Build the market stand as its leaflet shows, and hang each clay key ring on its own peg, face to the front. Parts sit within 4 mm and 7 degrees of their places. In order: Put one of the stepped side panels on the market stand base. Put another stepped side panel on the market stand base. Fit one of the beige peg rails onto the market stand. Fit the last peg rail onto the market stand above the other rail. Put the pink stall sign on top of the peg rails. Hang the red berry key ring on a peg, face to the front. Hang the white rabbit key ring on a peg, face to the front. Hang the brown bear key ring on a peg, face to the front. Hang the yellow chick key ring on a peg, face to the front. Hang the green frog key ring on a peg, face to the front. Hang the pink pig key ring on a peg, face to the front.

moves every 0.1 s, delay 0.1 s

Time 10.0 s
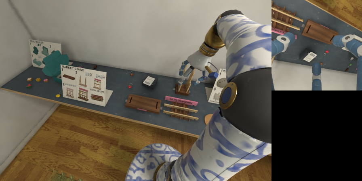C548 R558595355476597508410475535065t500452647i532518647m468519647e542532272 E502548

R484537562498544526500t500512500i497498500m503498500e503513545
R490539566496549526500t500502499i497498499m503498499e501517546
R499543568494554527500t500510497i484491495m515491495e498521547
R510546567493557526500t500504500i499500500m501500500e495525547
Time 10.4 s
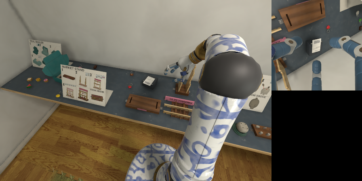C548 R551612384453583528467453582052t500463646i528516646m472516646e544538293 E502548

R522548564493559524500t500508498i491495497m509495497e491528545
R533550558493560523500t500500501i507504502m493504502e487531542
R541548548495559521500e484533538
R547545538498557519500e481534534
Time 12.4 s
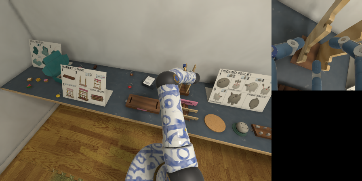C548 R602661433520562576597499475048t500468646i528516646m472516646e532585337 E502548

R509519524501500500500
R506515520
R504512516
R502507509
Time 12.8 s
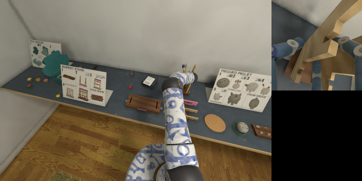C548 R605668442520562576597500475048t500468646i528516646m472516646e541596341 E502548

hold
hold
hold
hold
Rt500504500i496498500m504498500
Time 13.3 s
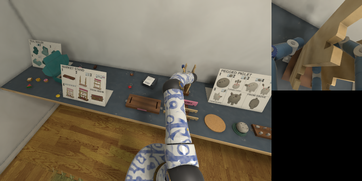C548 R605670445520562576597500475048t500468646i528516646m472516646e542599342 E502548

hold
Ri496498500m504498500
Rt500504500i496498500m504498500
Ri496498500m504498500
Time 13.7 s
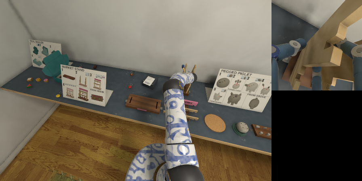C548 R605670445520561576597500475040t500472646i524514646m476514646e542599342 E502548

Rt500504500i496498500m504498500
Rt500504500i496497500m504498500
Ri496497500m504497500
Rt500504500i496497500m504497500
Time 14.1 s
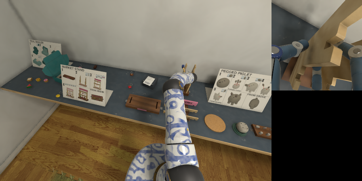C548 R605670445520561576597500475032t500476646i520512647m480512646e542599342 E502548

Rt500504501i496498500m504497500
Ri496498500m504498500
Rt500504500i496498500m504498500
Rt500505500i496498500m504498500
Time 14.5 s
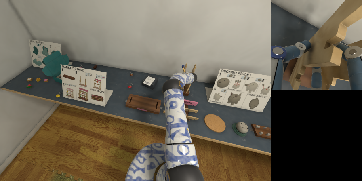C548 R605670445520561576597500475021t500481647i515509647m485509647e542599342 E502548

Rt500505500i496497500m504498500
Rt500505500i496497500m504497500
Rt500500499i495497500m504497500
Rt500500499i495497499m500500499
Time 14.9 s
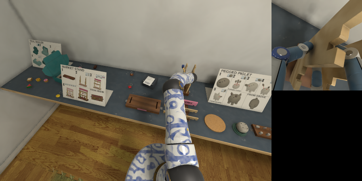C548 R605670445520561576597500475013t500485647i512507647m488507647e542599342 E502548

Rt500503499i498498499m502499499
Rt500516493i485491490m516491490
Rt500527484i472483476m529483477
Rt500533477i465478464m534478466
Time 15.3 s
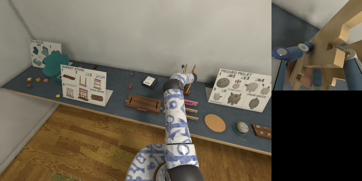C548 R605670445520562576597500475005t500486647i506506646m494506645e542599342 E502548

Ri468478466m531479468
Ri469478468m531479468
Ri468479466
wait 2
R500486500e495494498
R497473499
R487466495
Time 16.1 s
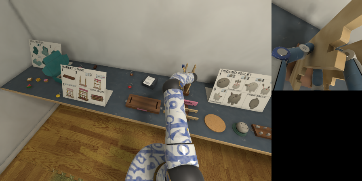C548 R605668445520561576597500475003t500487646i505506645m495506644e542598341 E502548

R477465492
R463477488
R453492485e458478488
R449499483e455483486
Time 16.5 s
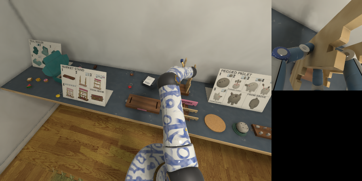C548 R598655442520561577597500475003t500487646i505506645m495506644e532586338 E502548

R449499482e458484484
R449499481
R449499481
R449499481
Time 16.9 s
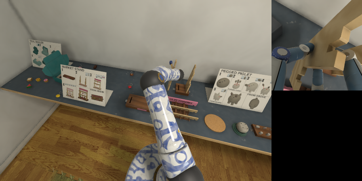C548 R576654435520561577597500475003t500487646i505506645m495506644e513579331 E502548

R449499481
R450499481
R450500482
R449501483
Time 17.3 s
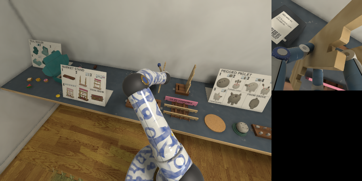C548 R551653426520561577597500475003t500487646i505506645m495506644e497574320 E502548

R449502483
R449503484499501500500
R449504485
R450506487
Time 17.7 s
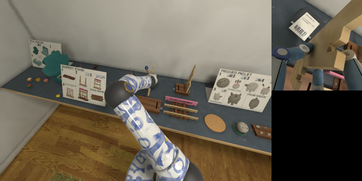C548 R528654418520561577597500475003t500487646i505506645m495506644e485572308 E502548

R451508488
R456508490
R462507491
R469505493
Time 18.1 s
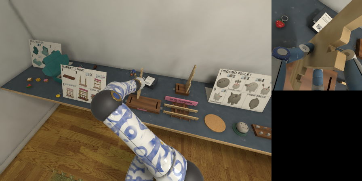C548 R507657413520561576597500474003t500487646i505506645m495506644e477573299 E502548

R477504495
R487502498
hold
hold
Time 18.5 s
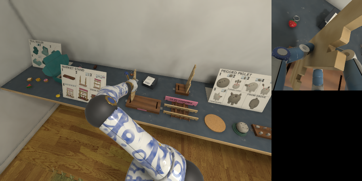C548 R496659411520561576597500474003t500487646i505506645m495506644e474574296 E502548

hold
R494502497499499499500
R488504494
R488505494499499499500
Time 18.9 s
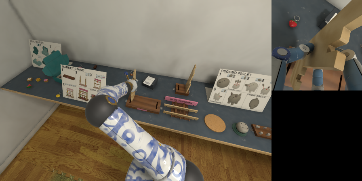C548 R495659410520562576597499475003t500487646i505506645m495506644e474574296 E502548

R492507496499499499500
R496505499
hold
hold
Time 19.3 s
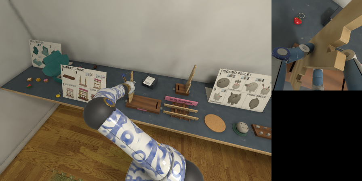C548 R491662409520562576597498476003t500487646i505506645m495506644e473576295 E502548

R500499499
hold
R498500500
R496501500
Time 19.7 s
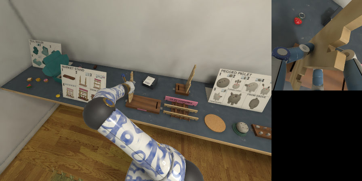C548 R491662409520562576597498476003t500487646i505506645m495506644e473575295 E502548

R497503500
R499505500
R501505500
R501505500
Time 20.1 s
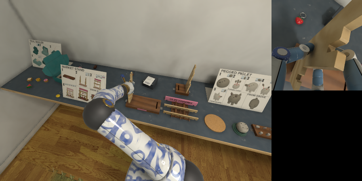C548 R490664409520562576597498476003t500487646i505506645m495506644e472577295 E502548

R500505499i469479467
R500505500
R501505500
R501505500
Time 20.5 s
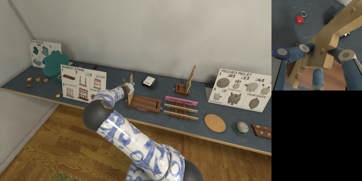C548 R490666409520562576597498476003t500487646i505506645m495506644e471579295 E502548

R500505500
R500505500
R500505500
R500505500
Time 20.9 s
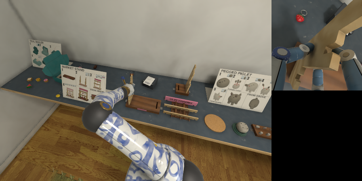C548 R490668409520562576597498476003t500487646i505506645m495506644e470581296 E502548

R500505500
R500505500
hold
hold
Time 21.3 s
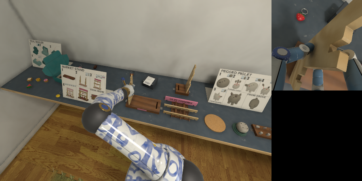C548 R490671409520562576597498476003t500487646i505506645m495506644e469584296 E502548

hold
Rt500517491i482488486m518488487
Rt500499500i499500500m501500500
Ri501500500m499500500
Rt500499500i501501500m499501500
Rt500499499i501500499m499500499
Rt500498499i501501499m498501499
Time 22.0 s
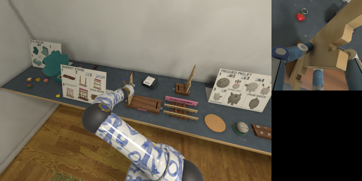C548 R490671409520562576597498476008t500484646i507507646m493507645e469584296 E502548

Rt500491499i510504500m490504500
Rt500484500i516507501m484507502
Rt500484501i518508501m482508502
Rt500492501i513506501
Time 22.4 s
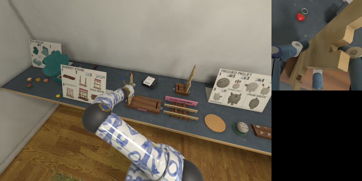C548 R490671409520562576597498476030t500473646i517512646m483512646e469584296 E502548

hold
hold
Rm498500500
hold
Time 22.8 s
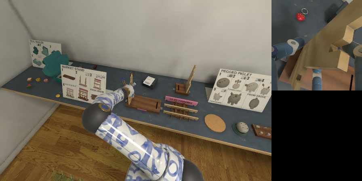C548 R490671409520562576597498476047t500468647i527516646m473516646e469584296 E502548

R499496495
R498490487
R498482478
R500475470
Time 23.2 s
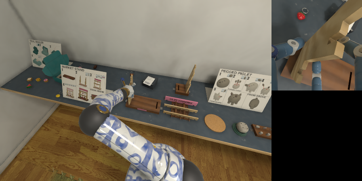C548 R490669406520562576597498476048t500468647i527516646m472516646e468582293 E502548

R510474468
R527478474
R541486484
R549494494
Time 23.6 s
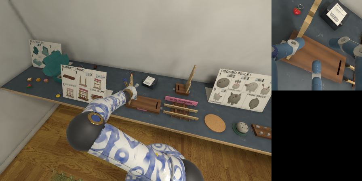C548 R497657393519562576597499476048t500468647i527516646m472516646e468573281 E502548

R552498500e500508514
R553499503e503508522
R553499504500501500500
R553499505
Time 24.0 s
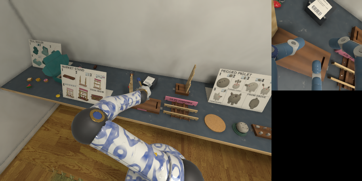C548 R520656393520562576597498476048t500468647i527516646m472516646e468576285 E502548

R553499507
R552499508
R552499510501500500500
R551499512
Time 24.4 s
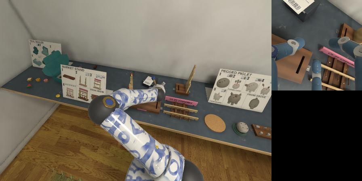C548 R544656396520562576597498476048t500468647i527516646m472516646e473580300 E502548

R550499513
R550499514500500501500
R550499515
R550499517501501500500
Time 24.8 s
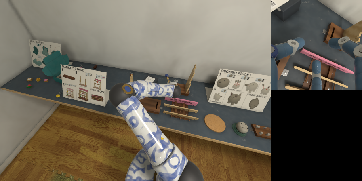C548 R566656402520562576597499476048t500468647i527516646m472516646e487582317 E502548

R549498518e538509528
R549498519e540510526
R549497519501500501500e542510523
R549497518e543510520
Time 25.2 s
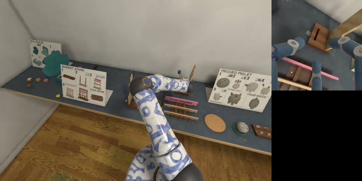C548 R588655410520562576597499475048t500468647i527516646m472516646e504586330 E502548

R548496516e542509516
R545495514e540509513
R540496512
R533496510
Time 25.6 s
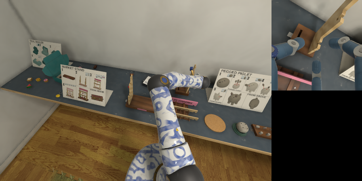C548 R609654417520562576597500475048t500468647i527516646m472516646e523590338 E502548

R522497506
hold
R500499501
hold
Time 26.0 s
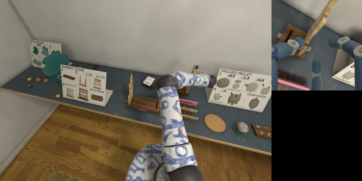C548 R617653419520562576597500475048t500468647i527516646m472516646e533591340 E502548

R500500500
R501504505
R503512514501500500500
R505518523
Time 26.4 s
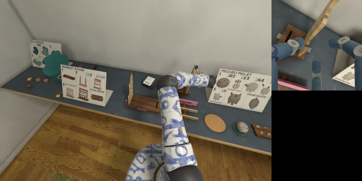C548 R617655421520562576597500475048t500468647i527516646m472516646e534592340 E502548

R507522529501500500500e518526506
R507523530e519529505
R507522528
R506518523
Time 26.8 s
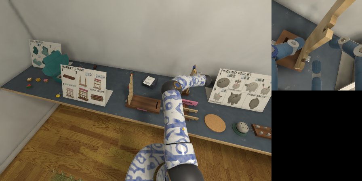C548 R620665433519562576597500475048t500468647i527516646m472516646e541602342 E502548

R505514518
R503509512
R501503506
hold
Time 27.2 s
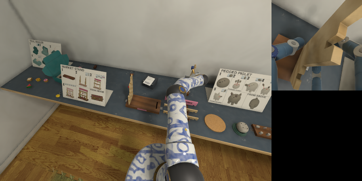C548 R622670440519562576597500475048t500468647i527516646m472516646e549610342 E502548

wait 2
Rt500505500i496497500m504498500
hold
Rt500505500
Rt500505500i496498500m504498500
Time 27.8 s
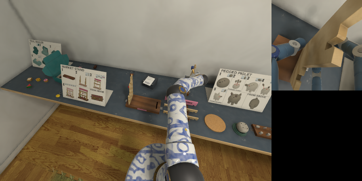C548 R622670441519561577597500475042t500471647i525514646m474514646e549610342 E502548

Rt500505500i496498500m504498500
Rt500505500i496498500m504498500
Rt500505500i496498500m504498500
Rt500505500i496498500m504498500
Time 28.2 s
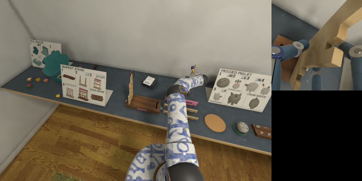C548 R622670441519561577597500475032t500477647i521512646m479512646e549610342 E502548

Rt500505500i496498500m504498500
Rt500505500i496497500m504498500
Rt500505500i496497500m504498500
Rt500505500i496497500m504498500
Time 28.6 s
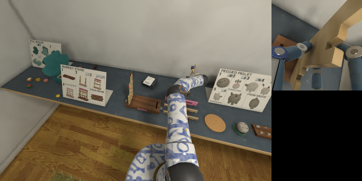C548 R622670441519561577597500475021t500483647i516510646m483510646e549610342 E502548

Rt500505500i496498500m504498500
Rt500500499i501500500m504497500
Rt500502499i498498499m501499499
Rt500514493i484489490m515490491
Rt500526484i470482477m528483477
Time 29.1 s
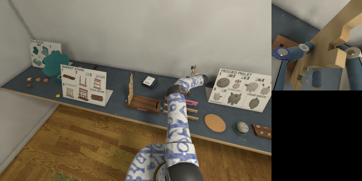C548 R622670441519561577597500475015t500485647i514509647m487508647e549610342 E502548

Rt500533477i465478467m534479468
Rt500532476i473479473m527480473
Rt500532477m528480472
Rt500531478i471479471
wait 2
R500487499
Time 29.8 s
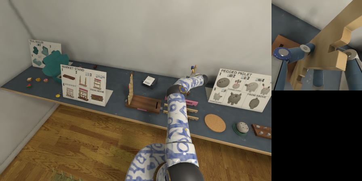C548 R622670441519561577597500476004t500488646i505507643m495507643e549610342 E502548

R498475498
R491466493e483477499
R483463488e472473498
R472473480e462474497
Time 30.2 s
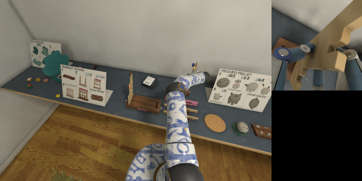C548 R620661439519561577597500475003t500488646i505507643m495507643e545604342 E502548

R464486473
R460492471
R459494470
R458495470e456482485
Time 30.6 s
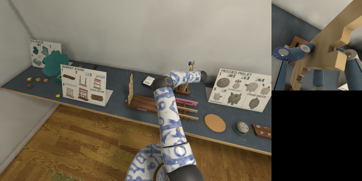C548 R606652429520560577597500475003t500488646i505507643m495507643e527592339 E502548

R458495471e457484482
R458495472e459484479
R457496472e460484476
R456498474e462488475
